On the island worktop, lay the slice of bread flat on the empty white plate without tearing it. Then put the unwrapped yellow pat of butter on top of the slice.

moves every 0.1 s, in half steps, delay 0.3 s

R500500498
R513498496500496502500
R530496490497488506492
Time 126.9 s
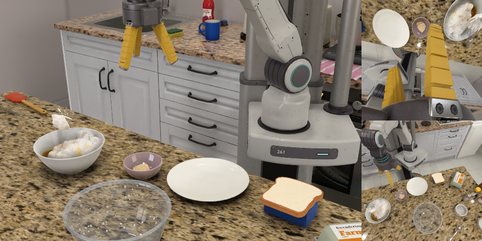C524 R474575508500600500401500514101e533524538

R557490479494476513500
R581484470492466517489
R595482466489458519500
R597482464489456521493
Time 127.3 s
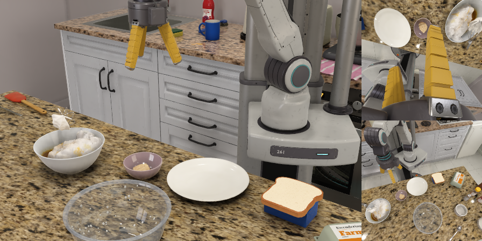C524 R478575507497600498400497508095e536522538

R599484465489454521500
R600484463489452519493
R602482461489450519500
R602482459487448519492
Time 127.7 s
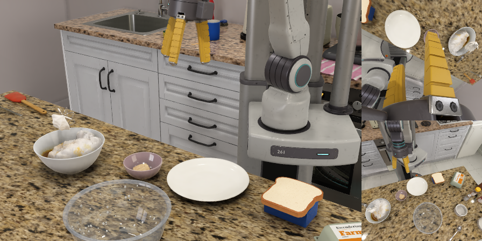C524 R498571500484598488404482478083e558514547

R604482459487446521500
R604484457485446518492
R604484457485446518500
R606482458484444518492
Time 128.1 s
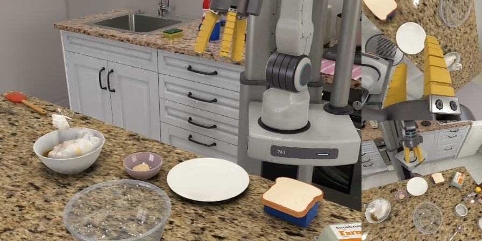C524 R522567493477592469427463443072e576513564

R608482458484442516500
R606482458482442516495
R592486464484452512500
R572488471487464508500
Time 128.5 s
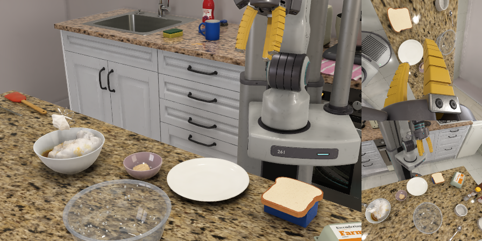C524 R541564486479585452457448426061e579515574

R545492480491478505500
R522496489
hold
hold
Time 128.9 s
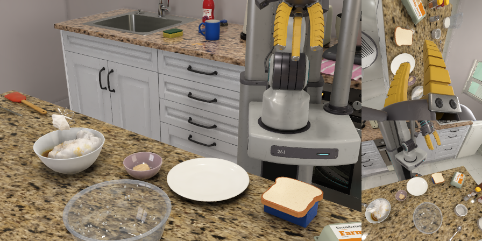C524 R558561480489578438488437423058e575517583

hold
hold
hold
R497502496
R497502494
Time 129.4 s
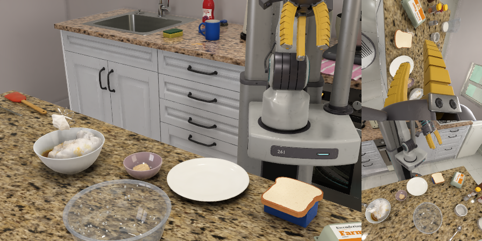C524 R559561480490578438488437423058e575517583

hold
R498500498
hold
hold
R498506498
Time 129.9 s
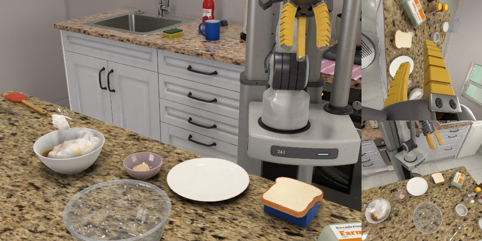C524 R559561479490578438488437423058e574517582

R498514498e500514500
R498522498e500526500
R498530498e500534500
R498538498e500538500
R498546498e500542500
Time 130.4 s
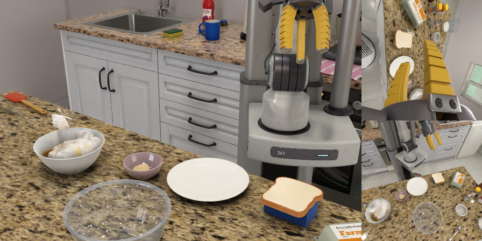C524 R559563479490578438488437423058e574518582

R498552498e500542500
R498550498e500540500
R498544498e500540500
R498540498e500540500
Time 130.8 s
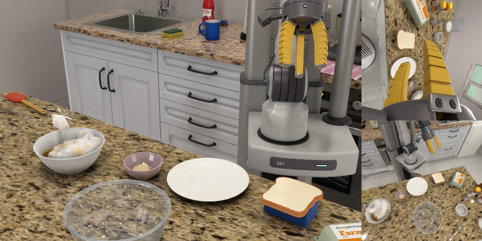C524 R559574479490578438488437423058e574528582

R498540498e500540500
R498538498e500540500
R498540498e500540500
R498540498e500540500
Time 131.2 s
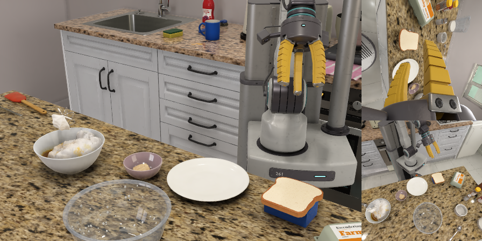C524 R559583479490578438488437423058e574537582

R498542498e500540500
R498542498e500540500
R498540500e500540500
R498538500e500540500
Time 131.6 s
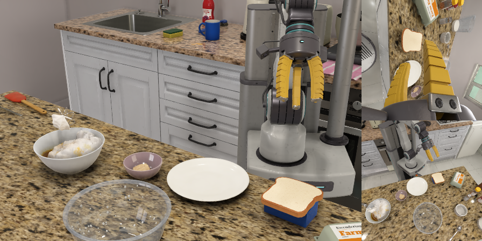C524 R559592479490578438488437423058e574546582

R498538498e500540500
R498542498e500540500
R498542498e500540500
R498538498e500540500
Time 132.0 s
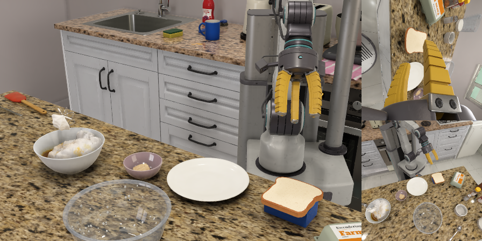C524 R559600479490578438488437423058e575554582

R498538498e500540500
R498542498e500540500
R498542498e500540500
R498540498e500540500
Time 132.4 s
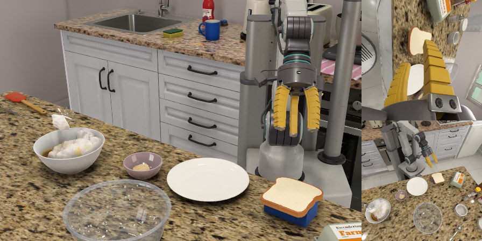C524 R559608479490578438488437423058e575561582

R498538500e500540500
R498540500e500540500
R498542498e500540500
R500540498e500540500
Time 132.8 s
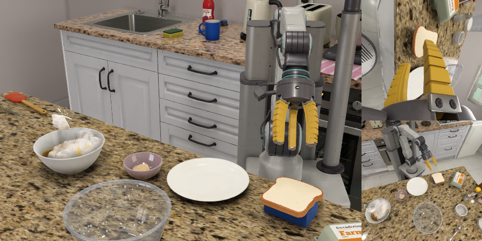C524 R559618479490578438488437423058e575572582

R500540498e500540500
R498536498e500540500
R498530498e500540498
R498522498e500532500
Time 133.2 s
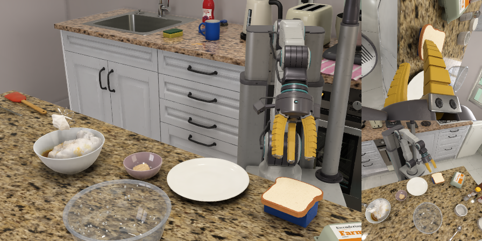C524 R559625479490578438488437423058e574578582

R498514498e500518500
hold
hold
R497506490496500501500
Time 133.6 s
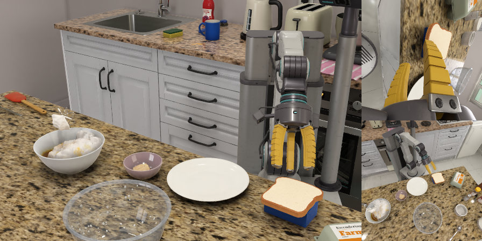C524 R559631479490578438488437423058e574587582

R497510479488498502500
R494512467479498503500
R493512461471500504500
R493510461465500505500
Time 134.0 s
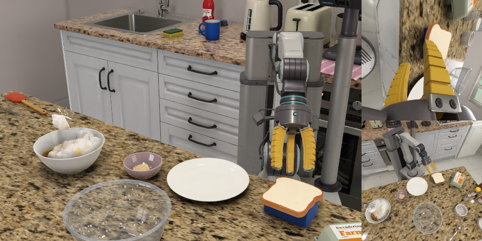C524 R558632478490576436488435425058e574587582

R494504467463500505500
R495502473465500505500
R495500477467500506494
R496500483473500505500
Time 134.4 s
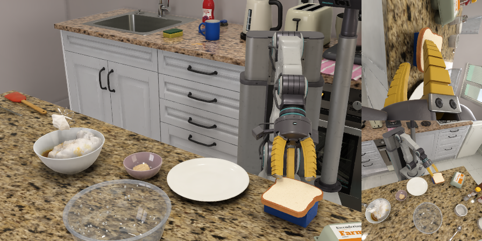C524 R557634470488560421491420441058e574587583

R497500492480500501500
R499500496490500501500
hold
hold
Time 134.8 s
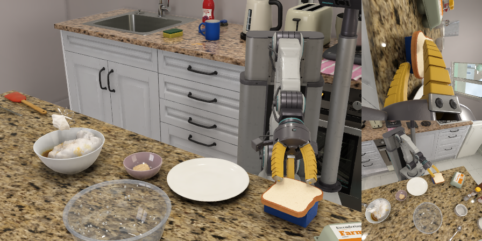C524 R557634466486539409494408461054e574587583

R498502498500500500461
hold
hold
R498500500
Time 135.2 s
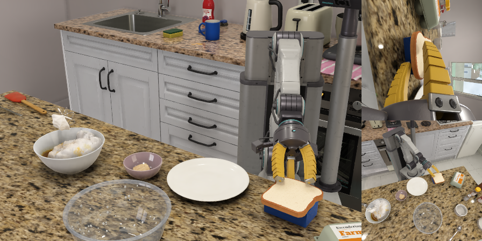C524 R557634466486538408495407463052e574587583

hold
hold
hold
hold
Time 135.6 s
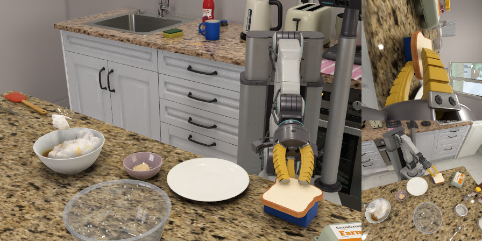C524 R557634466486538408495407463017e574587583

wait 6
R498490498504500499500
R498476498506500499500
R497456494510500499500
R495442489512500498500
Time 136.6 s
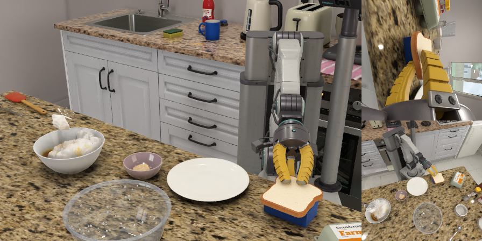C524 R557634466486538408495407463016e575587583

R494432485
R488428480504502499500
R479430475502504500500
R471436472500506500500
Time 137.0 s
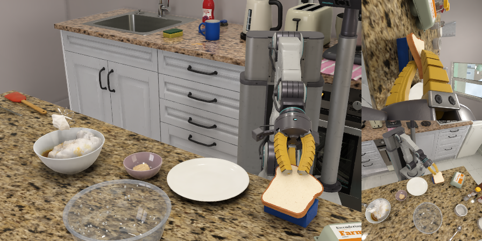C524 R557625465486544411494410456016e575588584

R473450476500506500500
R480466483500504500500
R487484492
R492496497498502500500
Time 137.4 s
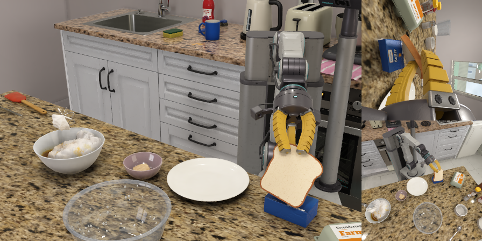C524 R552609460483546413492411455016e574586577

hold
hold
hold
hold
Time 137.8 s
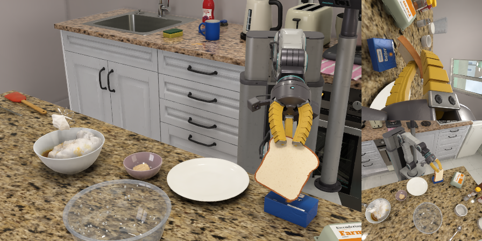C524 R550606458482546413491411455016e574585576

hold
hold
hold
hold
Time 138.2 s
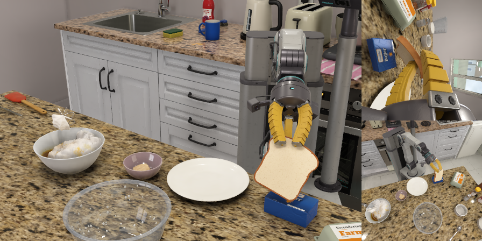C524 R550606458482546413491411455016e574585576

hold
hold
hold
hold
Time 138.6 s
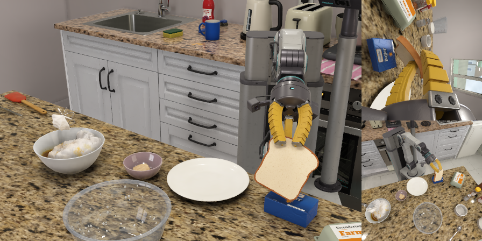C524 R550606458482546413491411455016e574585576

hold
hold
hold
hold
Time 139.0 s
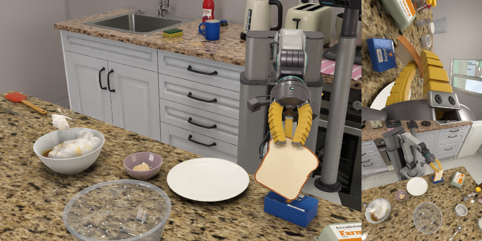C524 R550606458482546413491411455016e574585576

hold
hold
hold
hold
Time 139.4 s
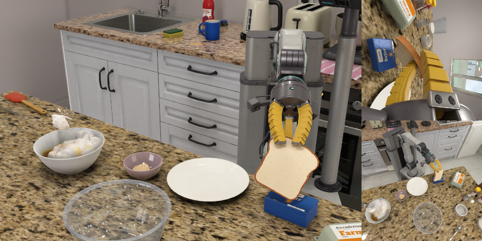C524 R550606458482546413491411455016e574585576

R480500501500506500500
R455500504500512500500
R427502506500520500500
R404504510500526500500
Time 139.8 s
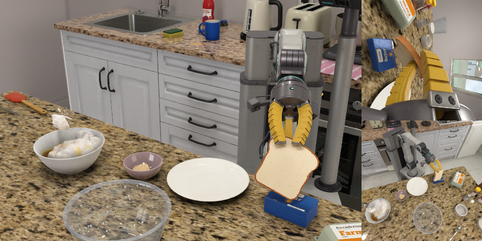C524 R550606458482546413491411455016e575585576

R392506512502528500500
R389506516502528500500
R389510518502528500500
R390514520502528498500
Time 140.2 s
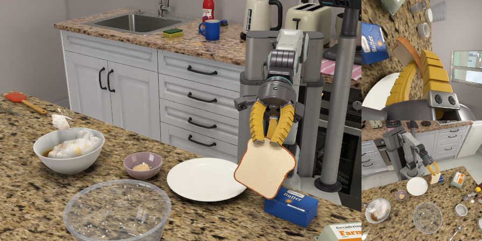C524 R534606460468546417484411457016e577585571

R396520523502526498500
R407524530502524498500
R427534547502522498500
R448542558504518499500
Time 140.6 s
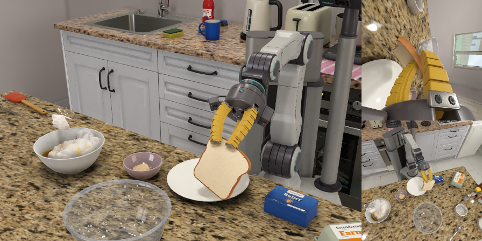C524 R515608463455547424476412459016e576584566

R482542556504512497500
R514544550505506495500
R528540544504502497500
R531538538506500497500
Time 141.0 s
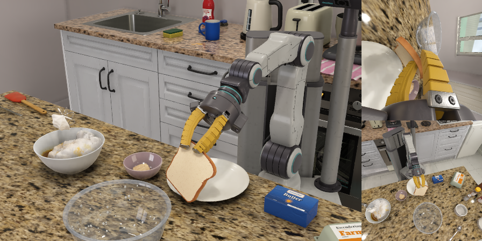C524 R500615471444549433469413462016e576584563

R530538534506500497500
R528538532504500497500
R525534527505500495500
R521532523505500495500
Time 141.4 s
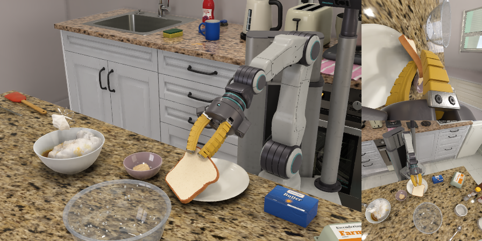C524 R505624481444553436465415460016e582585570

R517532520505500495500
R514530518507500495500
R511524511
R507518507504500497514
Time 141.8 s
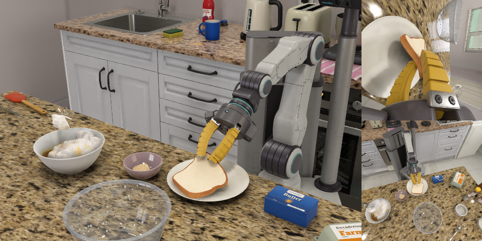C524 R510631488446556438463417457016e586587575

hold
hold
R498500498500500500500
hold
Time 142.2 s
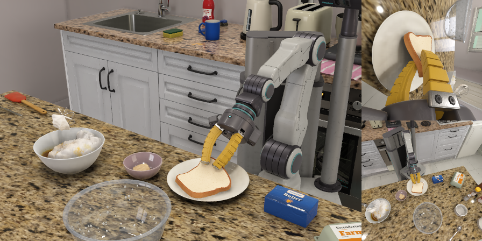C524 R513637491447560440461420454016e588587576

hold
hold
hold
R502500502504500497503
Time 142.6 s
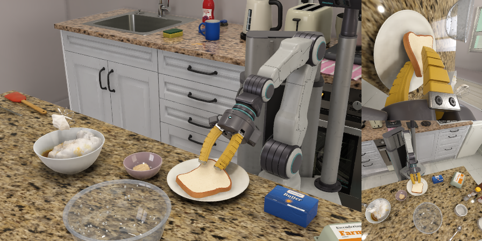C524 R513636491447560440460420454032e588587576

R507496509511500491508
R514490516516500486500
R519482523518500482510
R515468526521502481500
R498458528523506481500
